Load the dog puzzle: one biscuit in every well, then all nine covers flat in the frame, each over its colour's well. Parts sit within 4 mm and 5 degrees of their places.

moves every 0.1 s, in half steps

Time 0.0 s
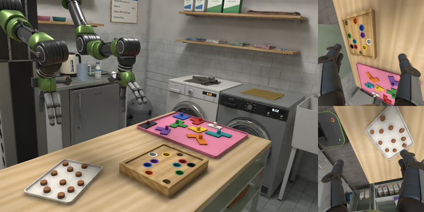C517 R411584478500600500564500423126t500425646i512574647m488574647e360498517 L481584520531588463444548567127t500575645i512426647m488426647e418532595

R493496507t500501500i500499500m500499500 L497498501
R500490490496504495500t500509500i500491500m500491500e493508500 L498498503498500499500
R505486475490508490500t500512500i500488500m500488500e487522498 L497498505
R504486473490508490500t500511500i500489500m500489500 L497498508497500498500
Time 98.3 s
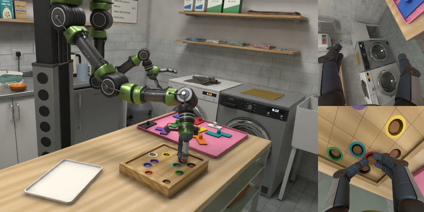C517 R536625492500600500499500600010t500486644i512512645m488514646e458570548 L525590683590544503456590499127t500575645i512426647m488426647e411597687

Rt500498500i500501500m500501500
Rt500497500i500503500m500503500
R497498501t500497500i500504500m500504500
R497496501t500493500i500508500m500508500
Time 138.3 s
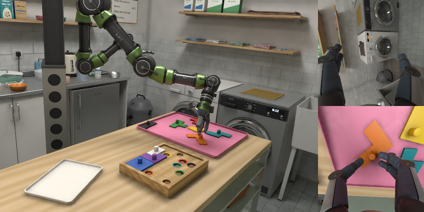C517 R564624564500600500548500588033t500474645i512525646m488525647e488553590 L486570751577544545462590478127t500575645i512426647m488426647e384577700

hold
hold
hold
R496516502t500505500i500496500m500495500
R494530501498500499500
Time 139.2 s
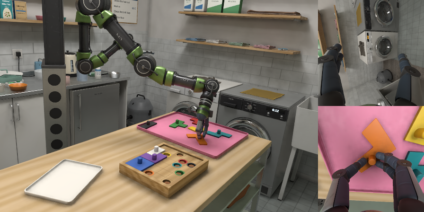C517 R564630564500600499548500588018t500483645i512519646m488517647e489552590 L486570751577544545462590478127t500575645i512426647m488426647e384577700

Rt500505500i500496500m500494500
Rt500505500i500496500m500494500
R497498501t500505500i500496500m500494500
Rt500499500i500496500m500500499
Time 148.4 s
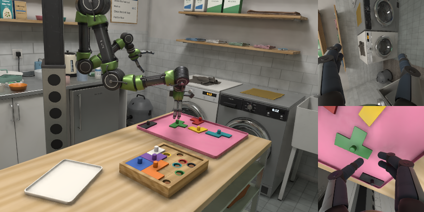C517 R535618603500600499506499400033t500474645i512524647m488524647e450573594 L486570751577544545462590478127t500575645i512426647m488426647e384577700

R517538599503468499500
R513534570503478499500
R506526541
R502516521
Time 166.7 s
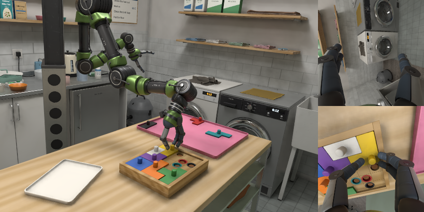C517 R525621513505600503575494566031t500476645i512524646m488524646e464565572 L486570751577544545462590478127t500575645i512426647m488426647e384577700

R482482551499482502500
R471490592499466502500
R458494629497450501500
R449498659497436501500
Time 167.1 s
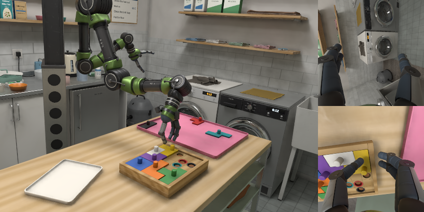C517 R521620527504600503561495579033t500475646i512524646m488525647e456570580 L486570751577544545462590478127t500575645i512426647m488426647e384577700

R441498678498428503500
R440496687498422503500
R439496688498416503500
R439498688497410501500
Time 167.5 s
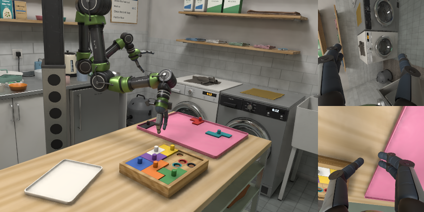C517 R512620556501600502523498597033t500475646i512524646m488525647e436576594 L486570751577544545462590478127t500575645i512426647m488426647e384577700

R440498687497406501500
R440500682497404501500
R443500672500406500500
R450504650500414500500
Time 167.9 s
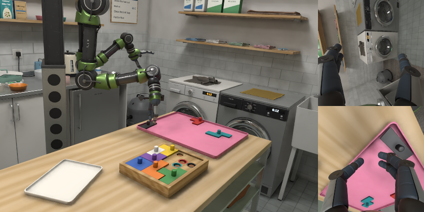C517 R503620584500600500473500596033t500475646i512524646m488525647e415576598 L486570751577544545462590478127t500575645i512426647m488426647e384577700

R457510626500424500500
R469518595500440500500
R478526567503456499500
R486524541503474499500
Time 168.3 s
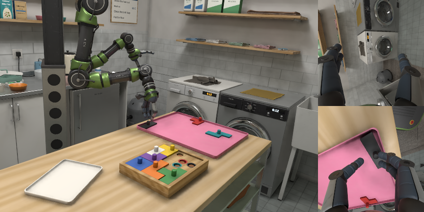C517 R499622598500600499446501584033t500475646i512524646m488525647e406575593 L486570751577544545462590478127t500575645i512426647m488426647e384577700

R493518522
R498510511
hold
R499502502
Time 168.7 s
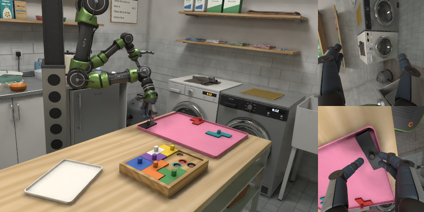C517 R498624601500600500441500581033t500475646i512524646m488525647e404574592 L486570751577544545462590478127t500575645i512426647m488426647e384577700

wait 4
R499500497
hold
hold
R498500499
hold
hold
R497516498t500506500i500496500m500495500
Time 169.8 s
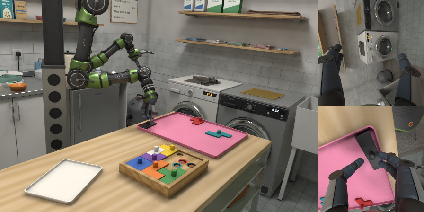C517 R498624601500600500441500581033t500475646i512524646m488525647e405574592 L486570751577544545462590478127t500575645i512426647m488426647e384577700

R498530496
R498534496t500506500i500496500m500495500
R497528498t500506500i500496500m500495500
Rt500506500i500496500m500495500
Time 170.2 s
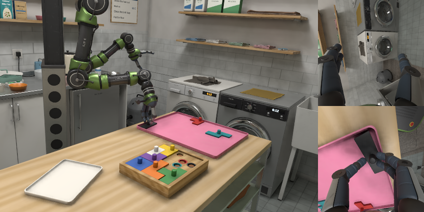C517 R498629600500600500441500581021t500482646i512520646m488519647e404574592 L486570751577544545462590478127t500575645i512426647m488426647e384577700

Rt500506500i500496500m500495500
Rt500506500i500496500m500494500
Rt500506500i500496500m500494500
Rt500500499i500496500m500499499
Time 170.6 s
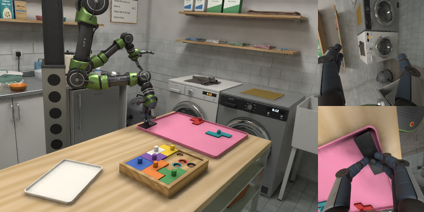C517 R498630600500600500441500581010t500488646i512515646m488515648e404574592 L486570751577544545462590478127t500575645i512426647m488426647e384577700

Ri500496500m500500499
Ri500495500
Rt500507498i500498499m500495499
Rt500515494i500493497m500489496
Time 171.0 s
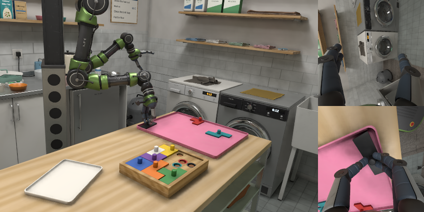C517 R498630600500600500441500581010t500486645i512512647m488514647e404574592 L486570751577544545462590478127t500575645i512426647m488426647e384577700

R498496499t500518492i500491495m500486495
R498486499t500516493i500489495
R499472497m500486494
R505446482500502500500m500485494
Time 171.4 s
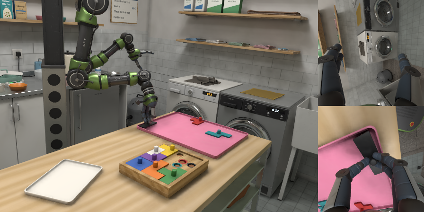C517 R498628600500600500441500581006t500490644i512512646m488514647e404574592 L486570751577544545462590478127t500575645i512426647m488426647e384577700

R516422460500508500500t500515493i500489495
R530416421500514500500i500488495m500484494
R545424385502520501500t500516492
R556448354502522501500t500517492i500487495m500483493
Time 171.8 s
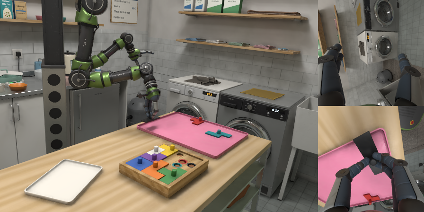C517 R502617591500600501446500584006t500490644i512512646m488514647e408575596 L486570751577544545462590478127t500575645i512426647m488426647e384577700

R564470333502522501500t500519491i500486494m500481492
R567486321502520501500t500520490i500485493m500480491
R569494315502516501500
R570498313t500519490
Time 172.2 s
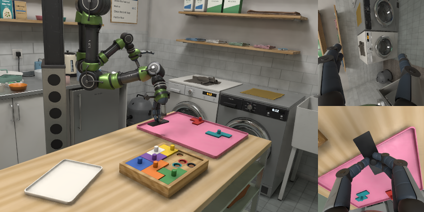C517 R512613565499600503456497590005t500490644i512512646m488514647e423577598 L486570751577544545462590477127t500575645i512426647m488426647e384577700

R568498312500506500500
R570498313500502500500
R570498313500498500500
R569498315500494500500
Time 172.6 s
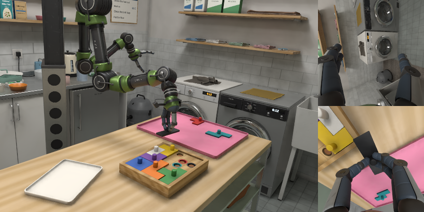C517 R524613536499600504458496591005t500490644i512512646m488514647e442575589 L486570751577544545462590478127t500575645i512426647m488426647e384577700

R569498315502492501500
R568498319502490501500
R566500327500490500500
R560508345500488500500
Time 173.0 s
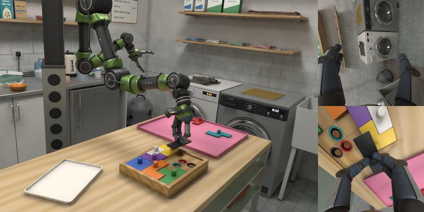C517 R533614511497600505454494589005t500490644i512512646m488514647e459567572 L486570751577544545462590478127t500575645i512426647m488426647e384577700

R551516365500490500500
R540524396500490500500
R529528425
R519524455
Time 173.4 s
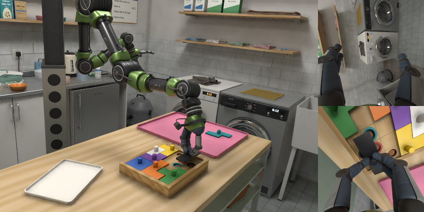C517 R542617489496600506449493586005t500490644i512512646m488514647e470556558 L486570751577544545462590478127t500575645i512426647m488426647e384577700

R511516476
R504508491498498499500
Rt500518491m500479490
hold
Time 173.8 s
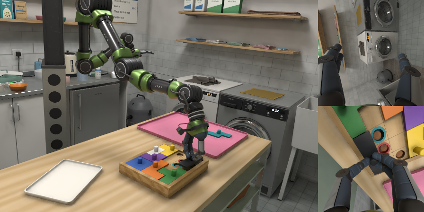C517 R543619486496600505448493585005t500490644i512512646m488514647e472553556 L486570751577544545462590478127t500575645i512426647m488426647e384577700

R497498501
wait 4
R498496503
hold
hold
R496496502
hold
hold
hold
R499500502502498497500
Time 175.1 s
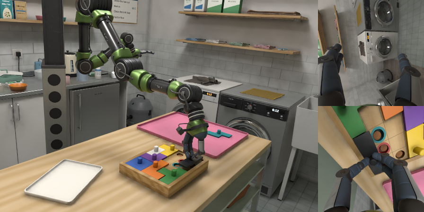C517 R543619486496600505448494585005t500490644i512512645m488514647e472553556 L486570751577544545462590478127t500575645i512426647m488426647e384577700

R500504500
R500510500501498496500
R500512500
R499514502
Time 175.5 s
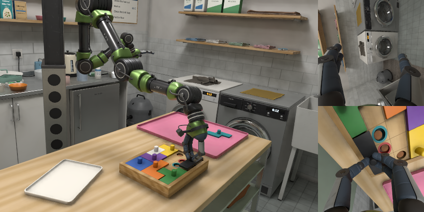C517 R544621486498600506447494585005t500490644i512512645m488514647e472553555 L486570751577544545462590478127t500575645i512426647m488426647e384577700

R499512502
R500506500t500517492i500486494m500478489
R501502498
hold
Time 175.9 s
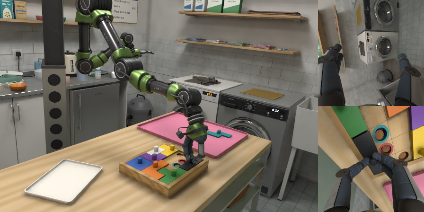C517 R544623486498600506447494585005t500490644i512512645m488514646e472552555 L486570751577544545462590478127t500575645i512426647m488426647e384577700

hold
hold
hold
Rt500509496i500493497m500489495
R499498502t500501500i500499500m500499500
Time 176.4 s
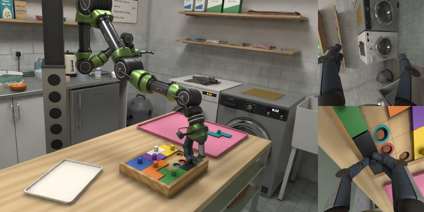C517 R544623486498600506447494585006t500489645i512512646m488514646e472552555 L486570751577544545462590478127t500575645i512426647m488426647e384577700

Rt500499500i500502500m500501500
Rt500498500i500503500m500502500
Rt500496500i500503500m500503500
R497496501t500490500i500508500m500508500
R497484501t500488500i500512500m500511499
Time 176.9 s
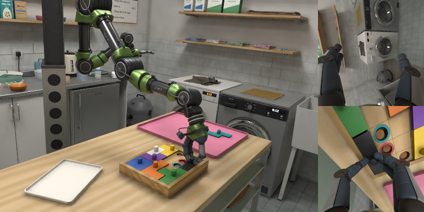C517 R544623486498600506447494585016t500484645i512517646m488518647e473552555 L486570751577544545462590478127t500575645i512426647m488426647e384577700

R496470502i500510500m500507499
R498458506i500504500m500503500
R500456517
R508466549i500499501
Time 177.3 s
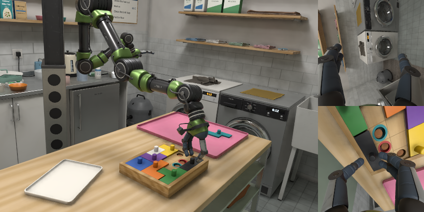C517 R544618486499600506447495585033t500475645i512525646m488525646e472553556 L486570751577544545462590478127t500575645i512426647m488426647e384577700

R514480585500502500500m500499500
R523490630500504500500
R531496664498506499500
R535496686
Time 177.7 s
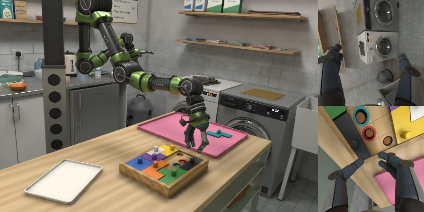C517 R548616502499600505448495585032t500475645i512524647m488525646e469560566 L486570751577544545462590478127t500575645i512426647m488426647e384577700

R537498697498504499500
R536498702
R536498702498500499500
R536498702
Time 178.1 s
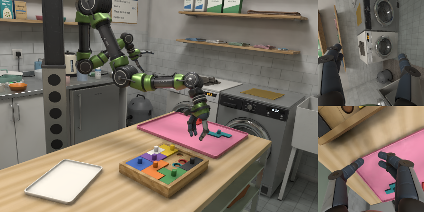C517 R554616533500600504450496586032t500475645i512524647m488525646e466566580 L486570751577544545462590478127t500575645i512426647m488426647e384577700

R538498703
R538498703498498499500
R539496701
R537498700497498501500
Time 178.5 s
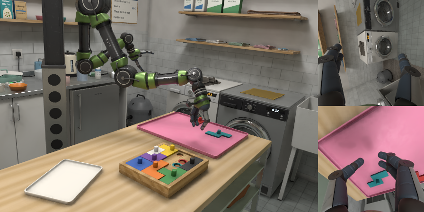C517 R560616564500600502449498586032t500475645i512524647m488525646e466567591 L486570751577544545462590478127t500575645i512426647m488426647e384577700

R537498700
R538498703498498499500
R537498700
R535502694
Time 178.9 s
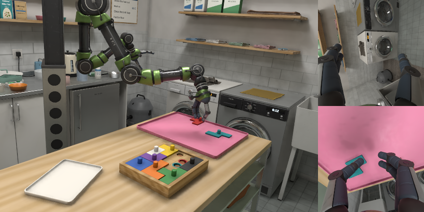C517 R567616596500600501448499586032t500475645i512524647m488525646e471565602 L486570751577544545462590478127t500575645i512426647m488426647e384577700

R534506681498500499500
R530518658
R524530631
R515538595
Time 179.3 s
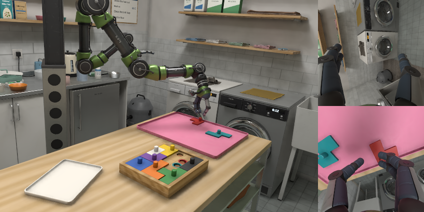C517 R572618622500600500448500586032t500475645i512524647m488525646e479558613 L486570751577544545462590477127t500575645i512426647m488426647e384577700

R509538564
R504528537
R502518518
hold
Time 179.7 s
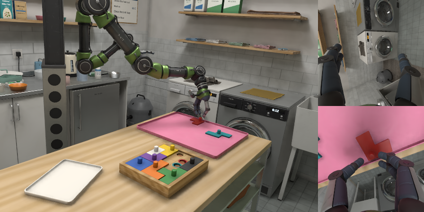C517 R573623630500600500448500586032t500475645i512524647m488525646e483555617 L486570751577544545462590478127t500575645i512426647m488426647e384577700

hold
hold
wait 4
R498500496
hold
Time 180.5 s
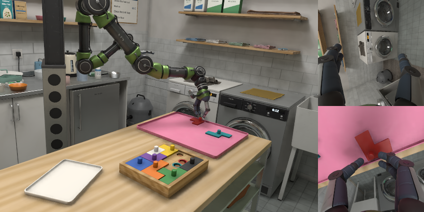C517 R574624630500600500448500586032t500475645i512524647m488525646e483555618 L486570751577544545462590478127t500575645i512426647m488426647e384577700

hold
hold
R496516495t500503500i500495499m500496500
R497530493t500504500i500494499m500495500
R497534493i500494500
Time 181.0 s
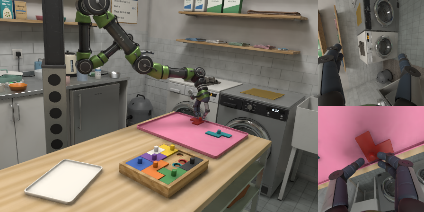C517 R574626630500600500448500586027t500477645i512521646m488522646e483554617 L486570751577544545462590478127t500575645i512426647m488426647e384577700

R498526496t500504500i500496500m500495500
R498514499498500499500t500504500i500496500m500495500
Ri500495500m500495500
Rt500504500i500495500m500495500
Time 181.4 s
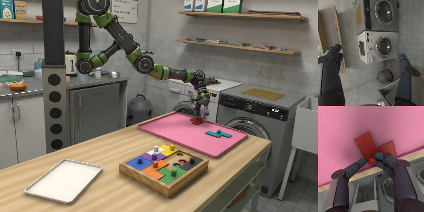C517 R574630629500600500448500586018t500481645i512516646m488517647e484554618 L486570751577544545462590478127t500575645i512426647m488426647e384577700

Ri500495500m500495500
Rt500504501i500495500m500495500
Rt500504501i500495500m500495500
Rt500499500i500495500m500499500
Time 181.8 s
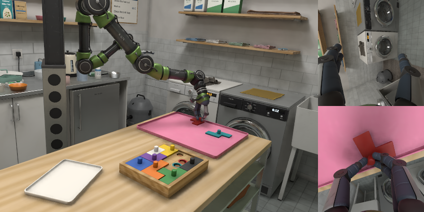C517 R574630629501600499448501586010t500484646i512512647m488512647e484554618 L486570751577544545462590478127t500575645i512426647m488426647e384577700

Rt500505497i500496498m500496498
Rt500513493i500491495m500490495
R498496499t500520490i500487493m500486493
R498486499t500515493i500490495m500489495
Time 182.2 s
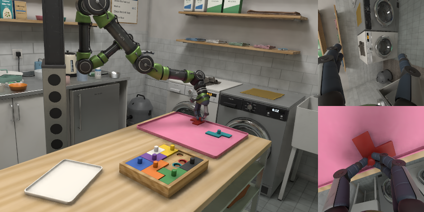C517 R574630629501600499448501586007t500486644i512509646m488511646e484554618 L486570751577544545462590478127t500575645i512426647m488426647e384577700

R496472495t500514495i500490496
R492446480
R488422458502500501500
R478412419
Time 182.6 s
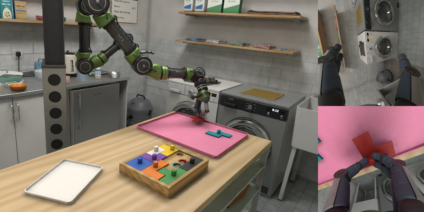C517 R573623627501600500448501586006t500487644i512510646m488511646e482556616 L486570751577544545462590477127t500575645i512426647m488426647e384577700

R469416382502498501500t500514494i500489495m500487495
R459440348502498501500t500516493i500487494m500485494
R453464327t500518491i500485493m500484493
R451484316501498503500t500519491i500484493m500483493
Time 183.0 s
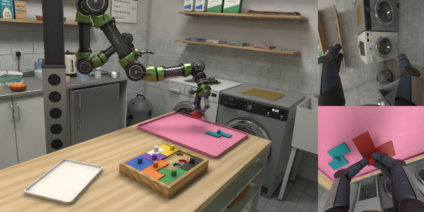C517 R568613607500600501448499585006t500487644i512509646m488511646e474563606 L486570751577544545462590478127t500575645i512426647m488426647e384577700

R451494314501500503500m500483492
R451498314i500485493
R451498314502502501500
R451498314502502501500
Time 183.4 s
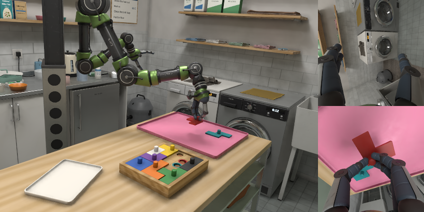C517 R561612578499600502448498585006t500487644i512509646m488511646e467567596 L486570751577544545462590478127t500575645i512426647m488426647e384577700

R452498312502502501500
R449498312502502501500
R449498312502502501500
R451498314
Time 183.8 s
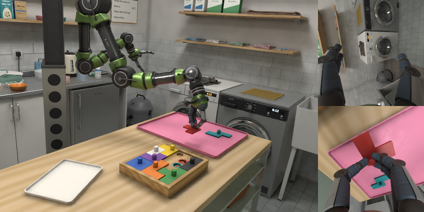C517 R554612548498600504449496586005t500487644i512509646m488511646e464568586 L486570751577544545462590478127t500575645i512426647m488426647e384577700

R451498314502502501500
R452498319502500501500
R455498329
R460498349500498500500
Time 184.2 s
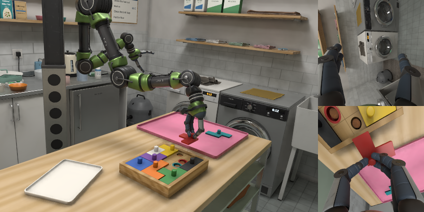C517 R548613523497600505449494586005t500487644i512509646m488511646e465565575 L486570751577544545462590478127t500575645i512426647m488426647e384577700

R465500371
R472512403500498500500
R479522432
R487530459
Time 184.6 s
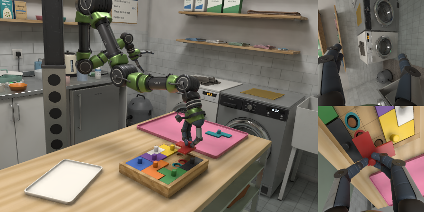C517 R543614502497600506448494585005t500487644i512509646m488511646e466562567 L486570751577544545462590478127t500575645i512426647m488426647e384577700

R490530479
R496524492
R497514498
hold
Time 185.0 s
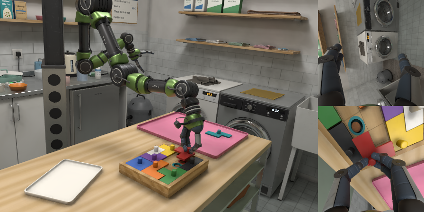C517 R542619499497600505448494585005t500487644i512509646m488511646e466561565 L486570751577544545462590478127t500575645i512426647m488426647e384577700

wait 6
R498498503
hold
hold
R498500503502496501500
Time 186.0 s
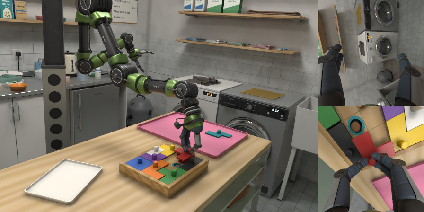C517 R542619500497600505448494585005t500487644i512509646m488511646e466561565 L486570751577544545462590478127t500575645i512426647m488426647e384577700

R498504503503494502500
R498510503
R498514503t500518492m500482491
R499514502
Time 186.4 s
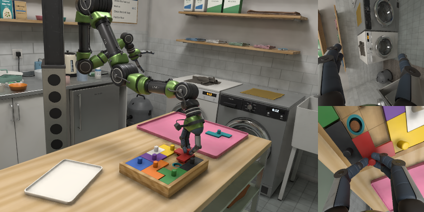C517 R542620500496600507446492584005t500487644i512509646m488511646e467561565 L486570751577544545462590478127t500575645i512426647m488426647e384577700

R499510502
R501506503
R502502504
hold
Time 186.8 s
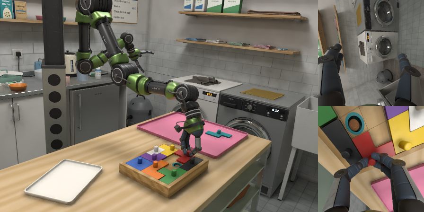C517 R542623500496600507446492584005t500487644i512509646m488511646e467560565 L486570751577544545462590478127t500575645i512426647m488426647e384577700

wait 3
R498498503t500513494i500488494m500486494
Rt500505498i500496498m500495498
Rt500499500i500501500m500501500
Rt500498500i500502500m500502500
